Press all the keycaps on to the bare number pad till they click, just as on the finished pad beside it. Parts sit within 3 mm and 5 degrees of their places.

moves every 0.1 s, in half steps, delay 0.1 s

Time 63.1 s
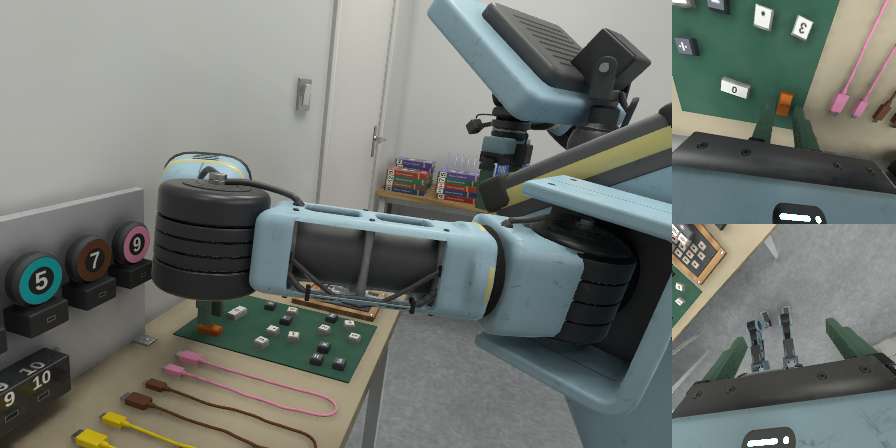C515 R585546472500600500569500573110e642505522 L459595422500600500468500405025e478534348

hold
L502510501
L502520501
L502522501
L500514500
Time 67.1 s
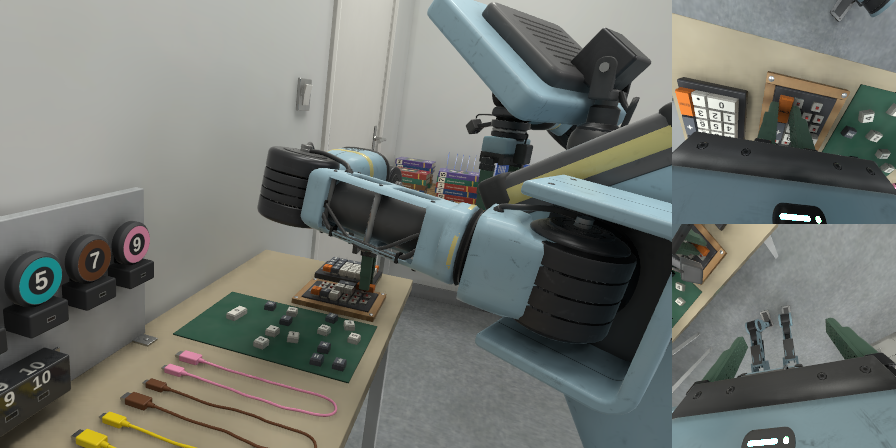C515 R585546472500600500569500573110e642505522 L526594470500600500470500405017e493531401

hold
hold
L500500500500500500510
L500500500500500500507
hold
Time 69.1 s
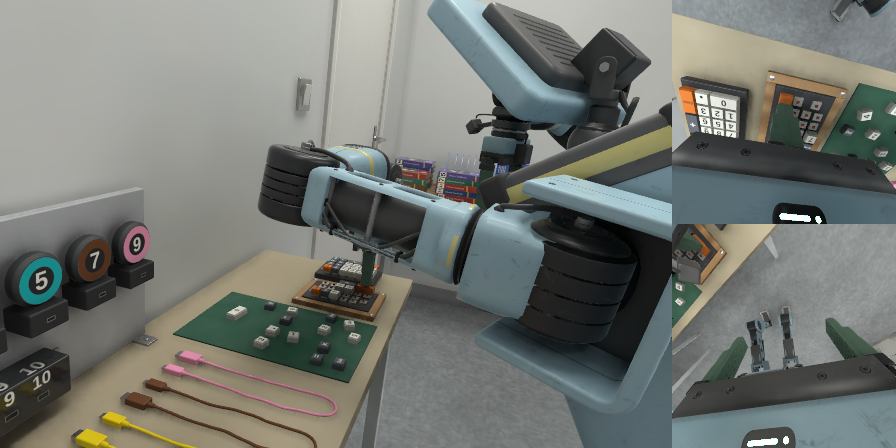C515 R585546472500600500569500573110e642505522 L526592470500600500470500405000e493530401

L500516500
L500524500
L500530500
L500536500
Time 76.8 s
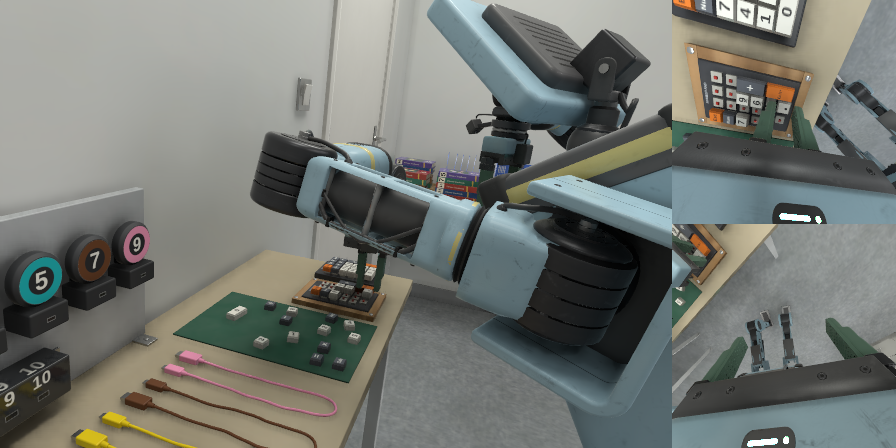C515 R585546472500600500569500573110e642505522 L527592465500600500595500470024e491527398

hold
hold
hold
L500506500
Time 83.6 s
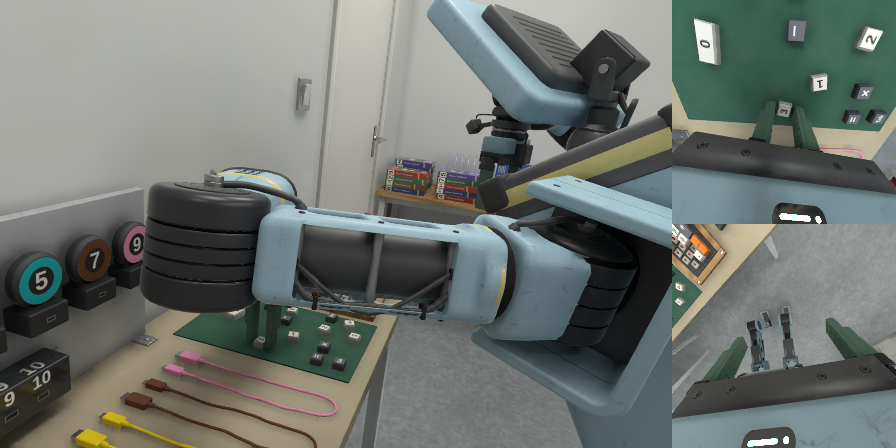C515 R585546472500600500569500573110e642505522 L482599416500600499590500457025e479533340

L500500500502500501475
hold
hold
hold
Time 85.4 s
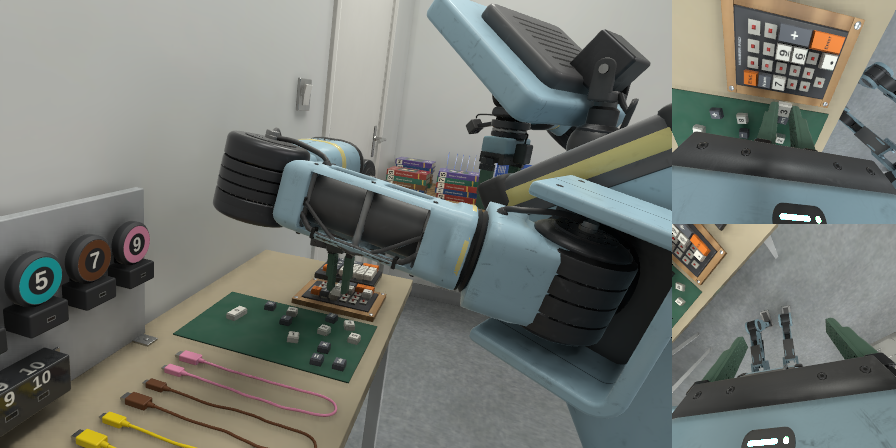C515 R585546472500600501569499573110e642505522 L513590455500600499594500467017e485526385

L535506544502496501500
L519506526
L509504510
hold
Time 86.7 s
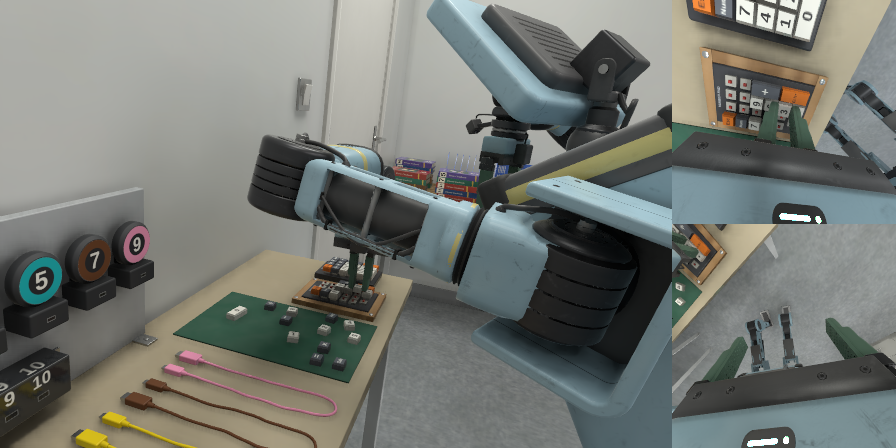C515 R585546472500600500569500573110e642505522 L522593466500600500595500470017e491528397

L500500500
hold
L500500500500500500510
L500500500500500500507
hold
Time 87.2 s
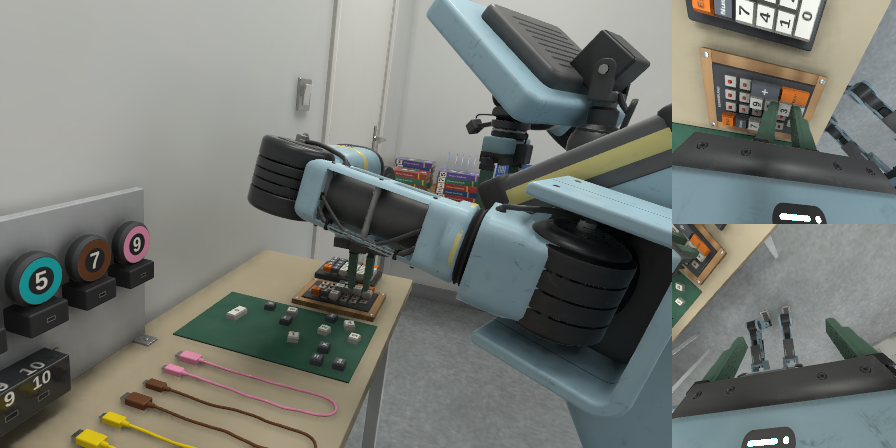C515 R585546472500600500569500573110e642505522 L522593466500600500595500470026e491528397

L500496500
L500494500
L500494500
hold
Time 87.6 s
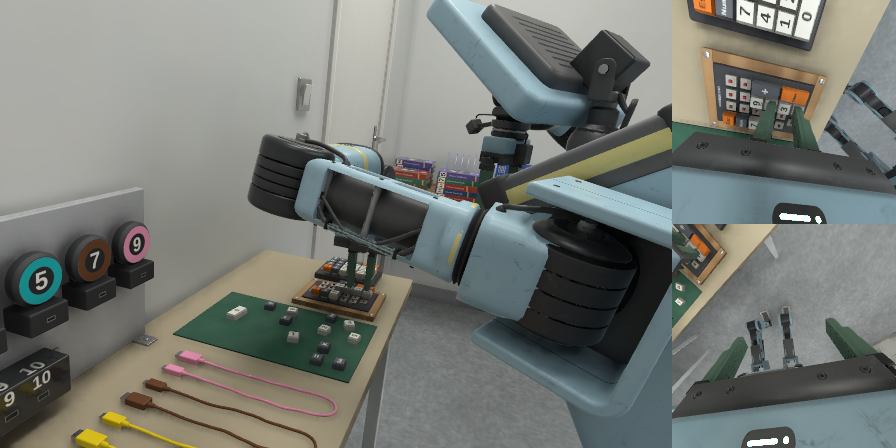C515 R585546472500600500569500573110e642505522 L522593466500600500595500470024e491527397

hold
hold
L500500500500500500476
hold
hold
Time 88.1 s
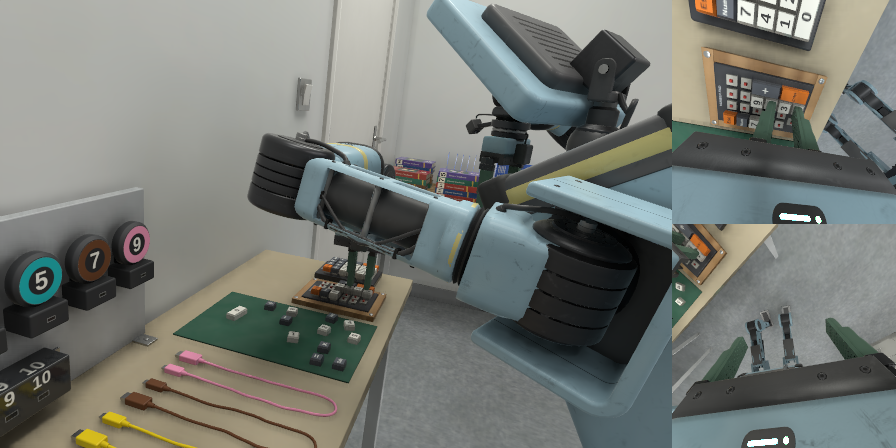C515 R585546472500600500569500573110e642505522 L522592466500600500595500470018e491527397

hold
L502506501
L502516501
L500524500
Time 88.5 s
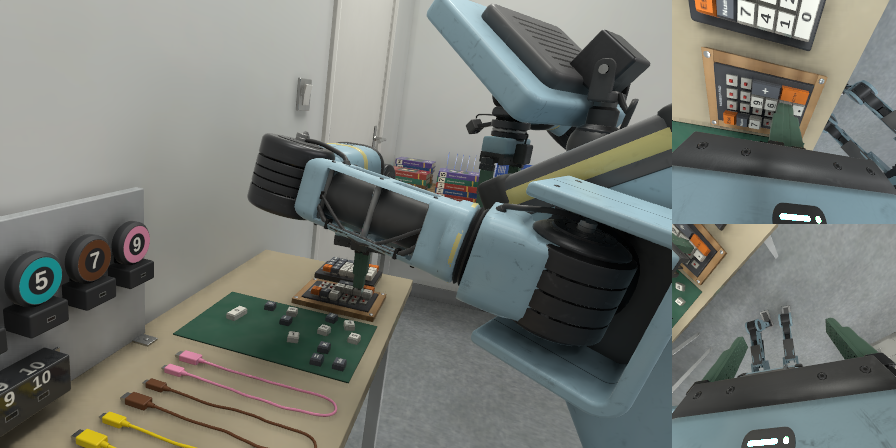C515 R585546472500600500569500573110e642505522 L522593466500600500595500470000e491527397

L498530499
L498536499
hold
hold
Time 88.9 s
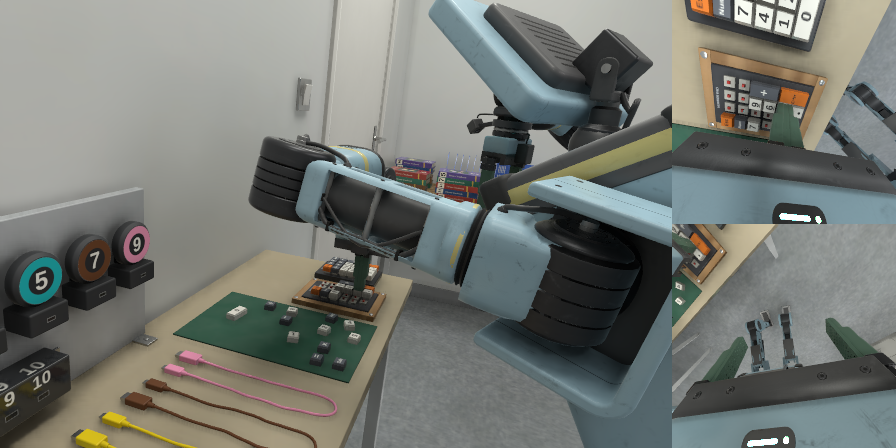C515 R586546471500600501569499573110e642505522 L523594466499600501595501470000e491528397

L498512499
L495494496498500499525
L479486488
L455480478500502500500
L425484462500506500500
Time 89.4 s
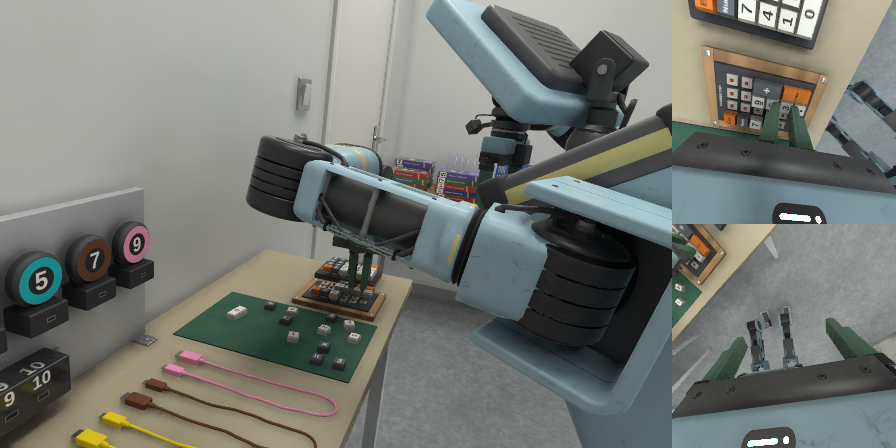C515 R585546472500600500569500573110e642505522 L521593466500600500595500470021e490528396

L399490451500508500500e466492428
L383496444500510500500
L376498439500510500500
L374502438500510500500
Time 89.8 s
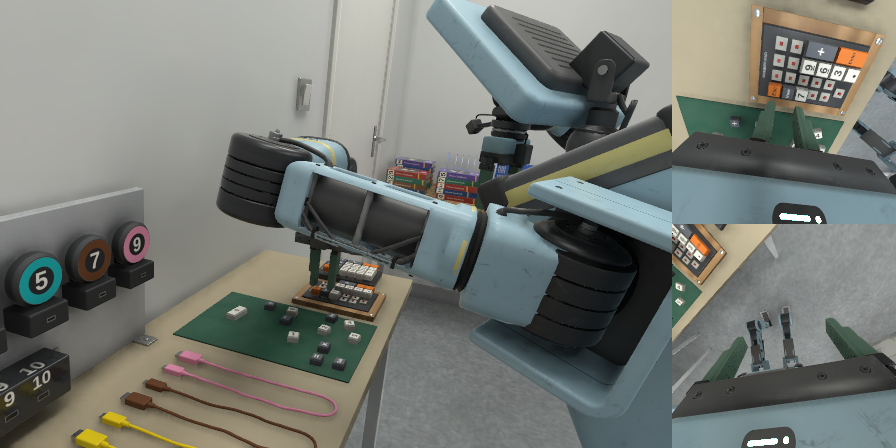C515 R585546472500600500569500573110e642505522 L501590456500600500593500464025e483527381

L378506440500508500500
L396512448499508502500e489506449
L417518459499506502500
L446518474500504500500
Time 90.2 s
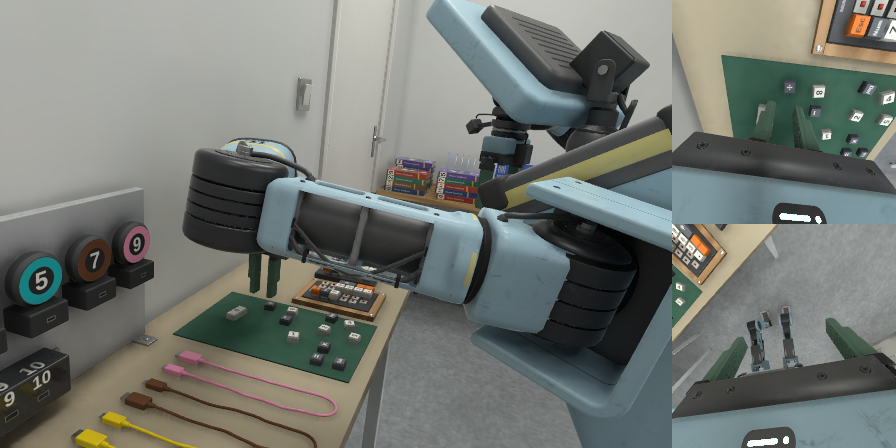C515 R585546472500600500569500573110e642505522 L475591442500600500591500458025e479529366

L470518484
L487510494
L497502501499500502500
hold
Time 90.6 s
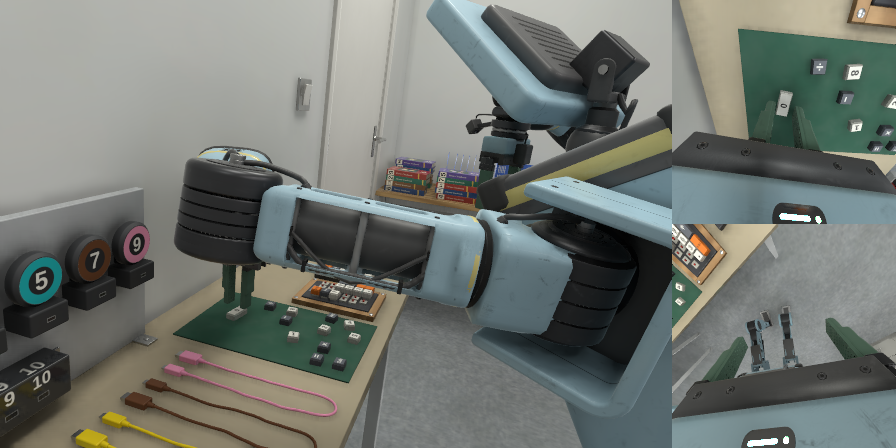C515 R585546472500600500569500573110e642505522 L467595438500600500590500457025e479531363

L500500500
L500502500
L500512500
L502522501
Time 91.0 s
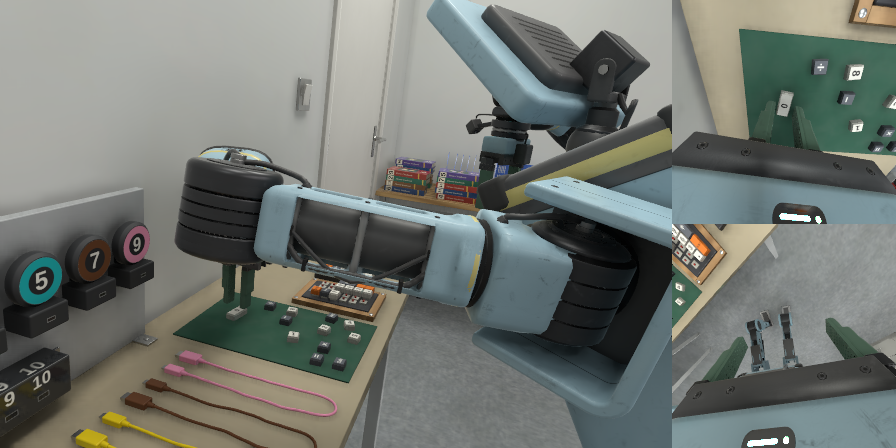C515 R585546472500600500569500573110e642505522 L467595439500600500590500457025e479531363

L503522499
L500514500
L500506500
L500502500
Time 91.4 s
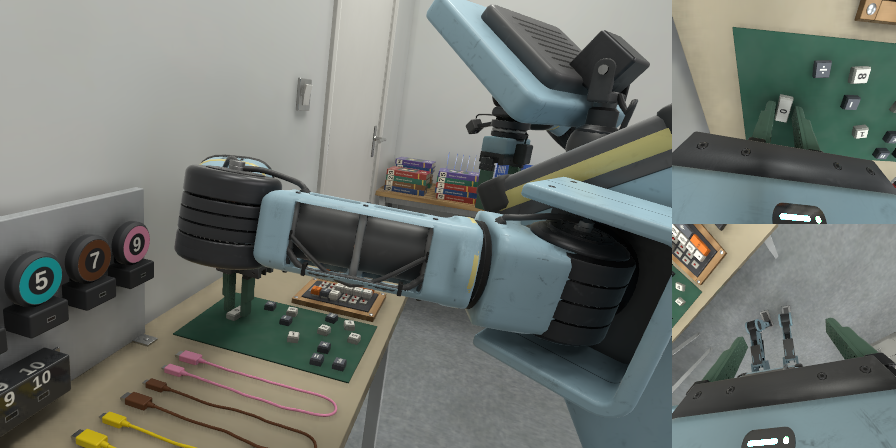C515 R585546472500600500569500573110e642505522 L467599438500600500590500457025e479533363

hold
L500500500500500500475
hold
hold
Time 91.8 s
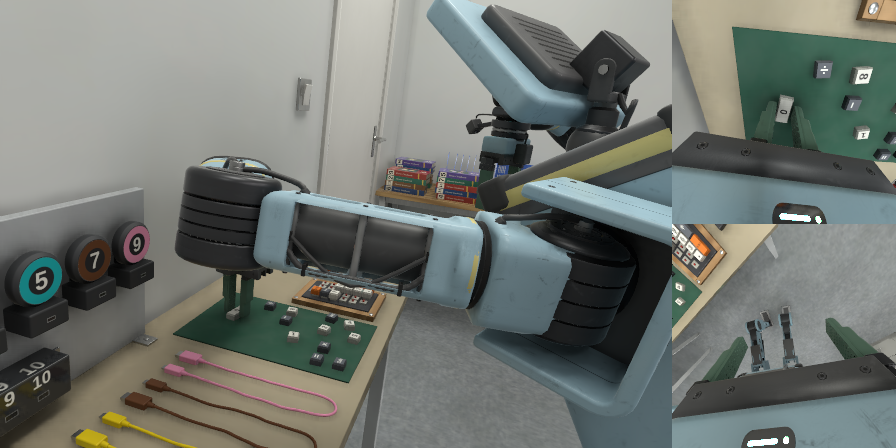C515 R585546472500600500569500573110e642505522 L467599439500600500590500457018e479533363

hold
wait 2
L502486501
L509470504
L535462511500498500500
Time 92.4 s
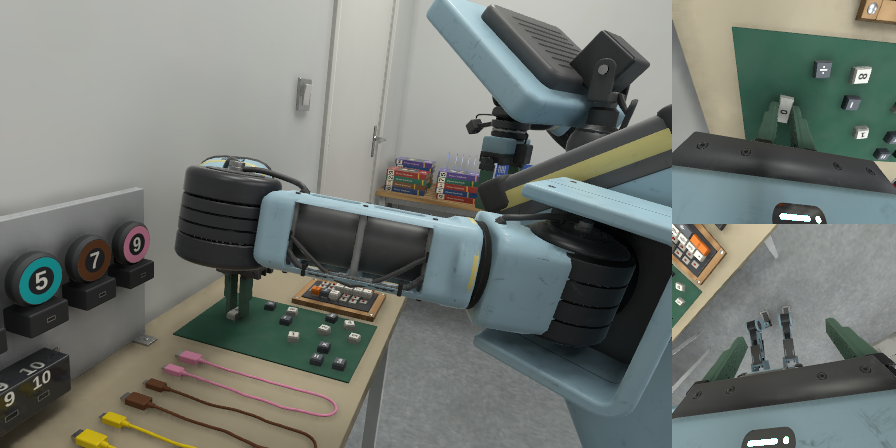C515 R585546472500600500569499573110e642505522 L467598439500600500590500457017e479533363

L563464521500496500500
L591472531500494500500e506478527
L611482536500492500500e509478543
L619494537498492499500e512486553
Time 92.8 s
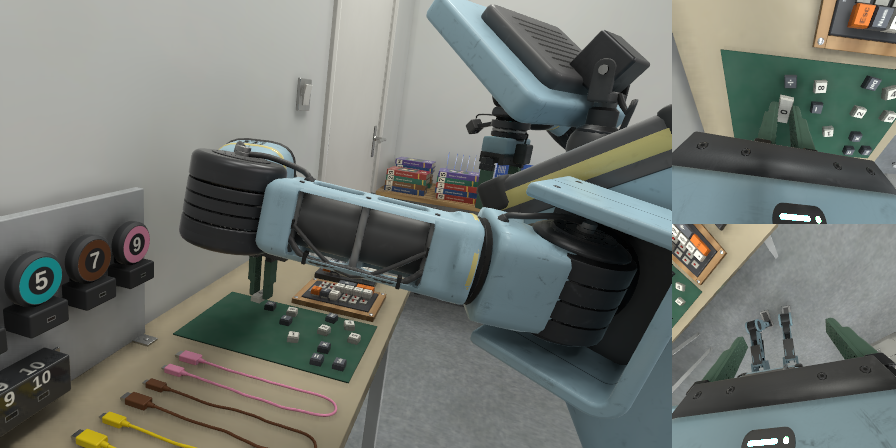C515 R585546472500600500569499573110e642505522 L480590443499600500591501459017e479528367

L620498540501492498500e515490559
L620502540501490498500
L616502538501490498500
L599506533500492500500
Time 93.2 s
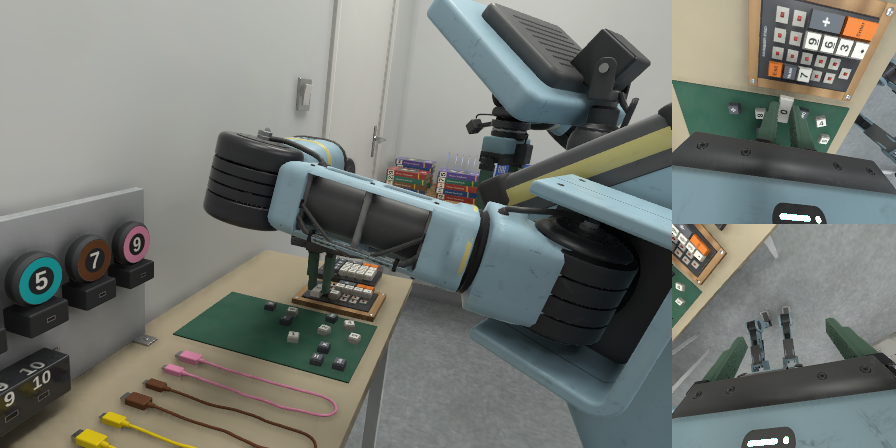C515 R585546472500600500569499573110e642505522 L506590452499600500594501465017e483526379

L578506526500494500500
L552506516
L529506508
L512504503
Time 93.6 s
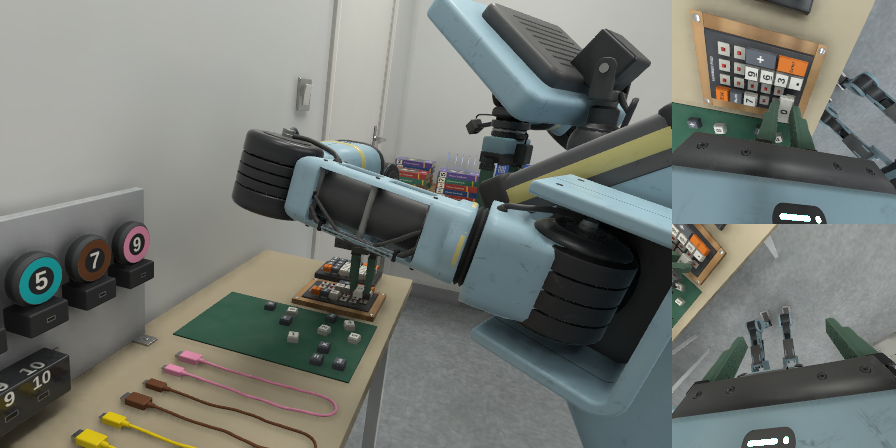C515 R585546472500600500569499573110e642505522 L523591457499600500595501470017e487526391

L504502502
hold
hold
L497508501
L497518501
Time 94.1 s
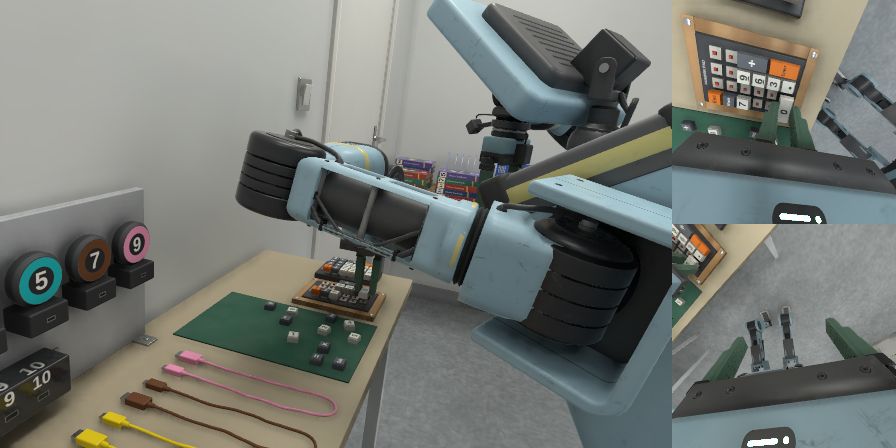C515 R585546472500600500569500573110e642505522 L525591458500600500595500470017e488526392

L499518502
L500510500
L500504500
hold
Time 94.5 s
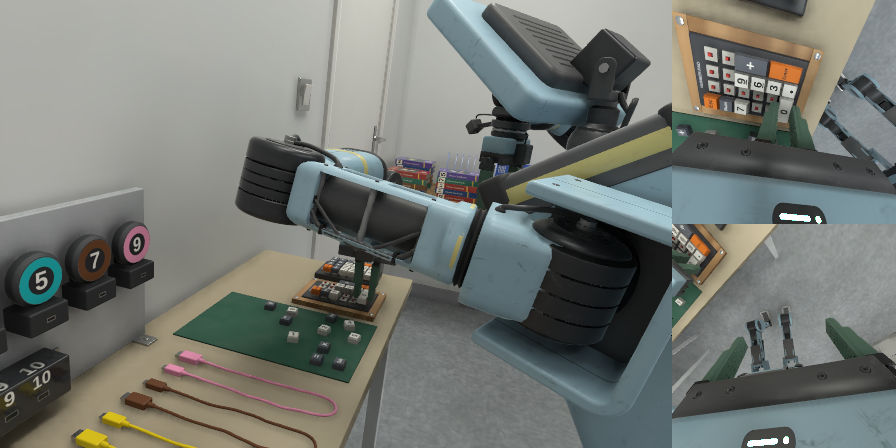C515 R585546472500600500569500573110e642505522 L525595458500600500595500470017e488528392

hold
L500500500500498500510
L500500500500498500507
hold
hold
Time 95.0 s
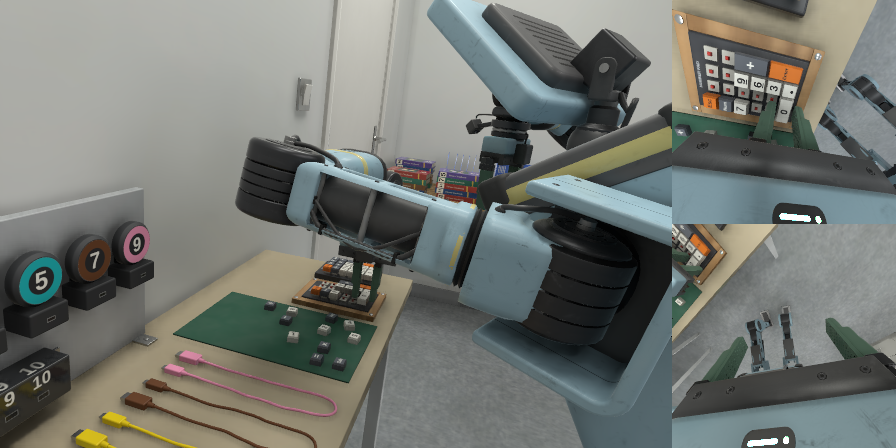C515 R585546472500600500569500573110e642505522 L525595458500600500596500470024e488528392

L500498500
L500492500
L500484500
L501488498
hold
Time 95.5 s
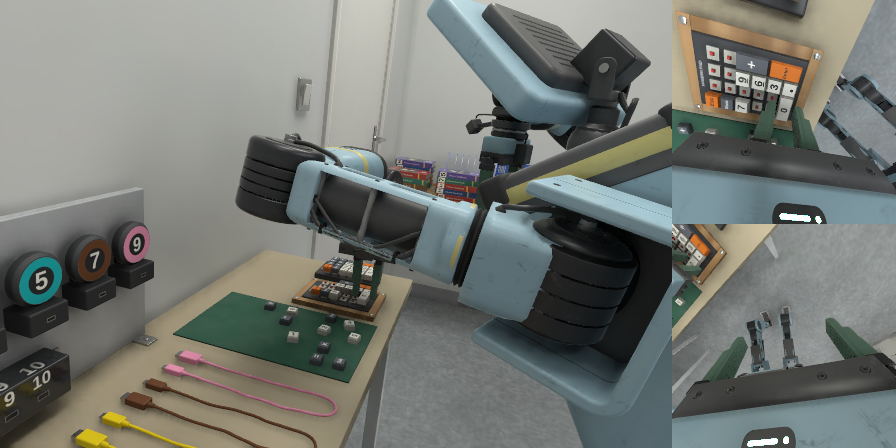C515 R585546472500600500569500573110e642505522 L525593458500600500596500470024e488527392

L500500500
hold
L500500500500500500476
hold
hold
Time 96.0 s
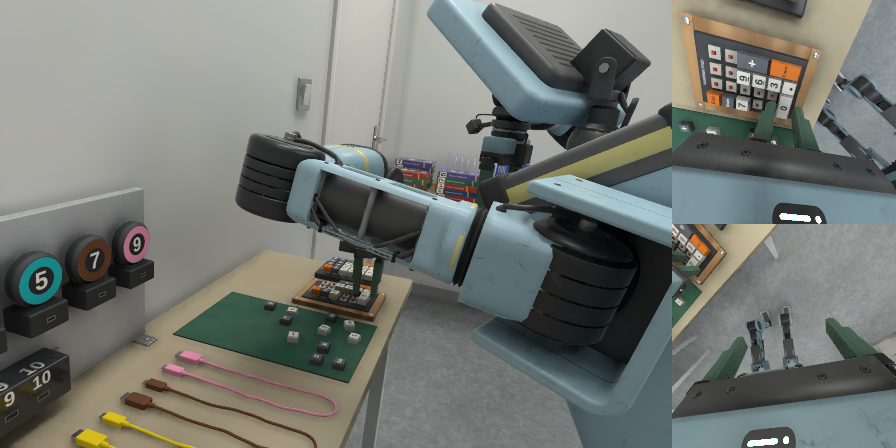C515 R585546472500600500569500573110e642505522 L525592458500600500596500470020e488527392

hold
L500502500
L499510502e500498500
L499520502
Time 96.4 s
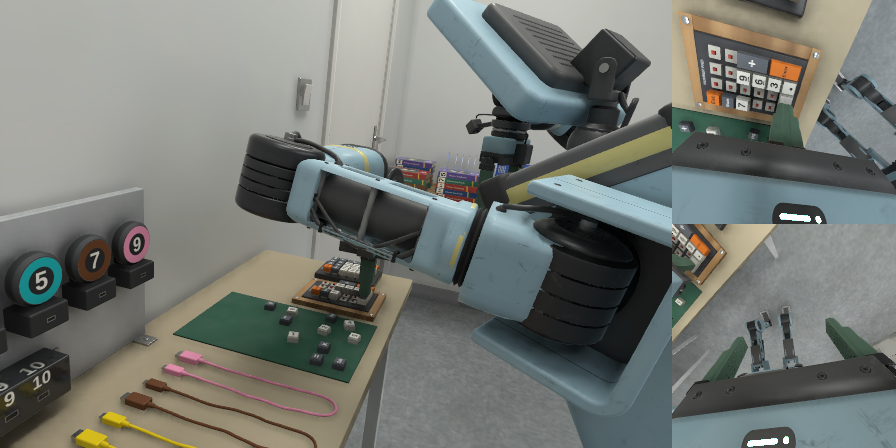C515 R585546472500600500569500573110e642505522 L525593458500600500596500470000e488527392

L500524500
L500534500
L500534500
hold
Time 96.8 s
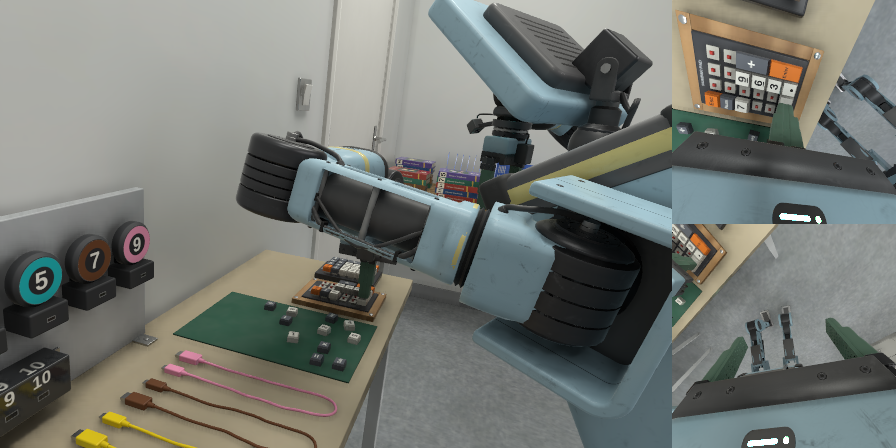C515 R585546471500600501569499573110e642505522 L525594458499600501596501471000e488527392

hold
hold
L500514500
L498494499499500497525
L489486486
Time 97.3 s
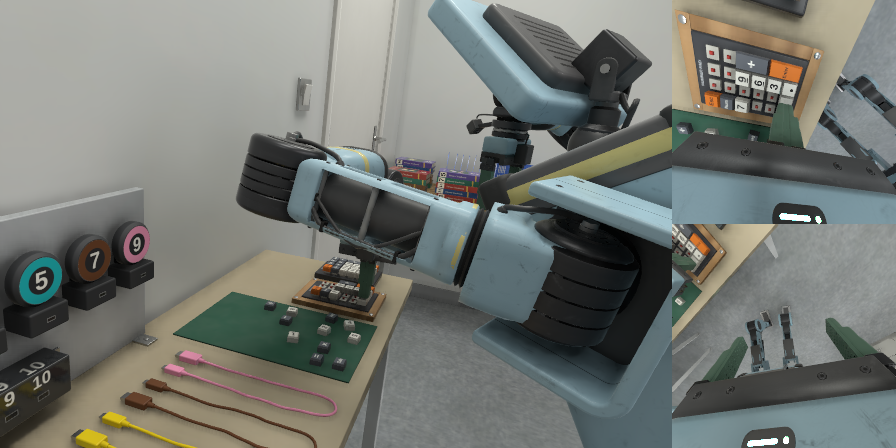C515 R585546472500600500569499573110e642505522 L525594458500600500596500470000e488527392

L474482469500496500500
L459486449500490500500
L443488436500486500500e472488420
L433494424500486500500
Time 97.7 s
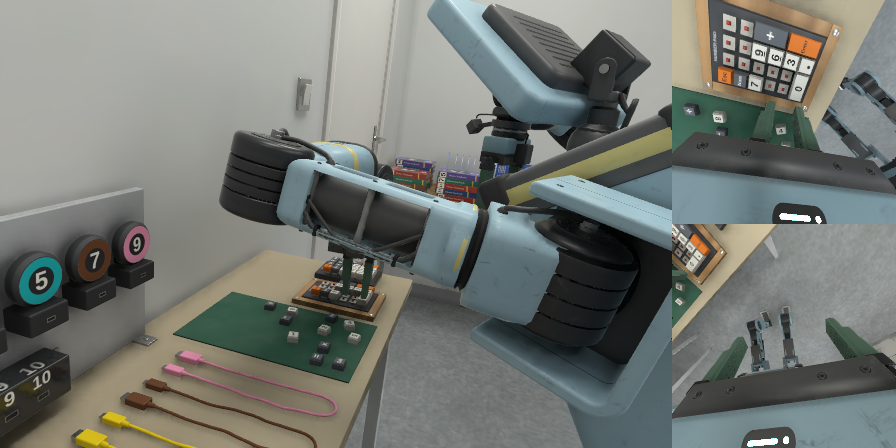C515 R585546472500600500569500573110e642505522 L518591450500600500597500475025e485526384

L431498419500486500500
L432502417500484500500
L433506420499484502500
L440512432499486502500e495508417
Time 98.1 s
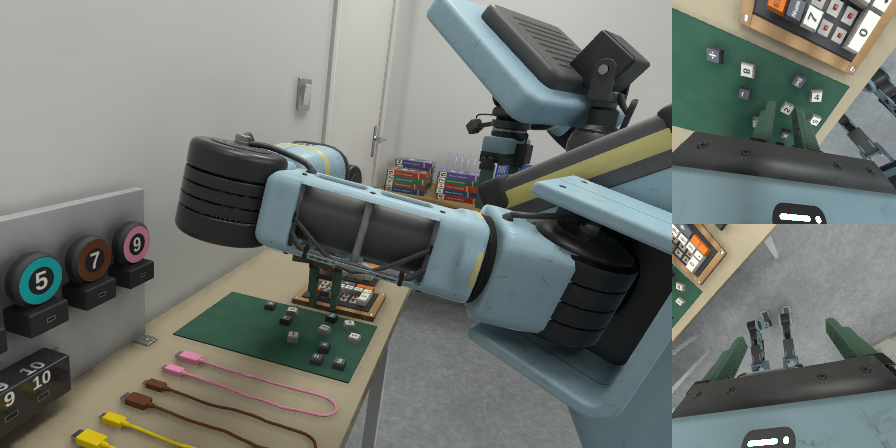C515 R585546472500600500569500573110e642505522 L503590432500600501599500487025e479526363

L454518447498490499500e500504436
L470518465498494499500e500510461
L482516481e500510480
L492510492
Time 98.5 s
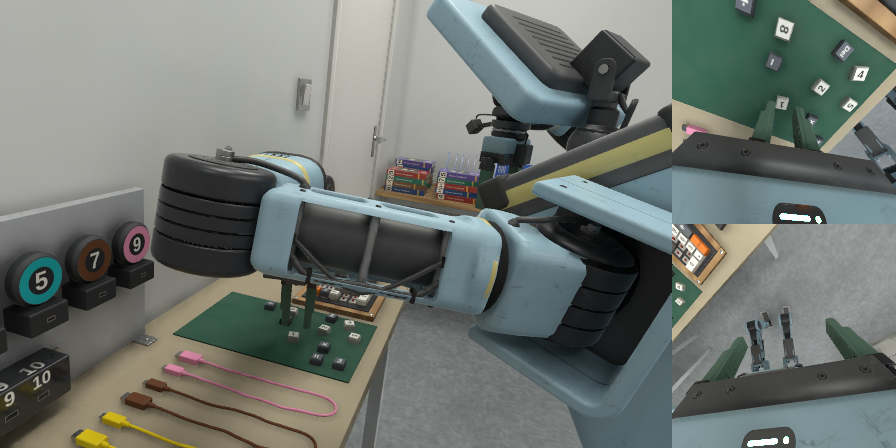C515 R585546472500600500569500573110e642505522 L494594422500600500600500493025e479528348

hold
hold
hold
L502510501
L502522501
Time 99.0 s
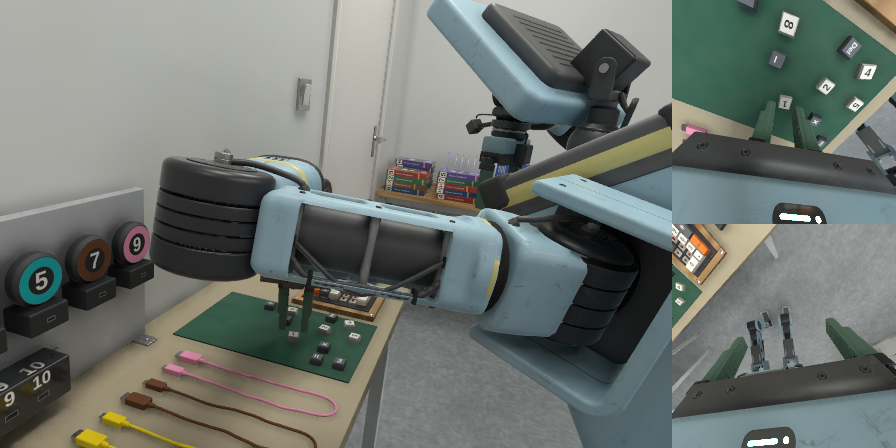C515 R585546472500600500569500573110e642505522 L494595422500600500600500493025e479529347

L502522501500498500500
L500514500
L500506500
hold
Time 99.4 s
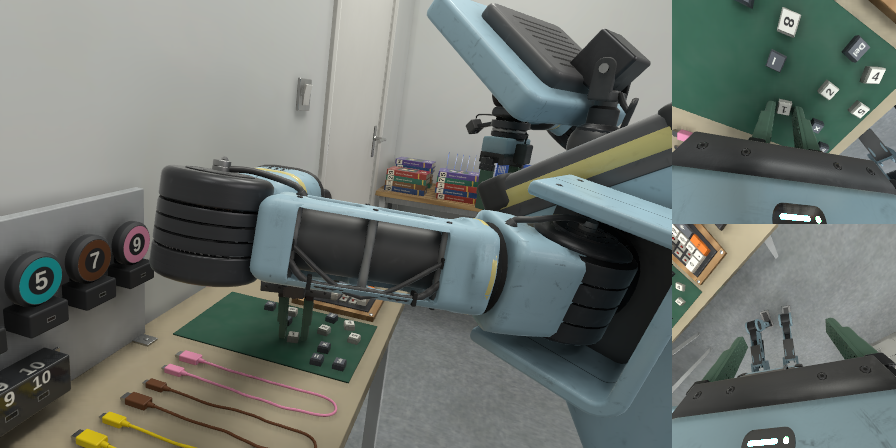C515 R585546472500600500569500573110e642505522 L494599422500600500600500494025e478531348

hold
L500500500500500500475
hold
hold
hold
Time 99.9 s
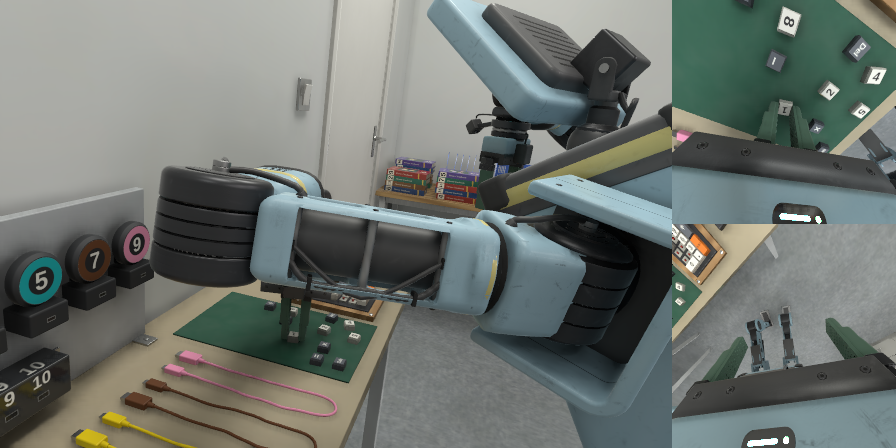C515 R585546472500600500569500573110e642505522 L494599422500600500600500494017e478531348

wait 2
L501486503500504500500
L504470506500510500500
L514462522500530500500
L527464538500556500500
